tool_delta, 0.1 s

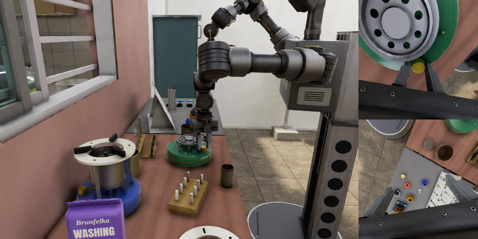R 163 190 1389, 0 100 0, -80 0 -60, 110. L 105 462 1025, 0 100 0, 97 0 24, 31. Base. Camera 542, 0 31 95, 100 0 0

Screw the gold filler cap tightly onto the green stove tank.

R500500500 L500500500500500449500 B500500500
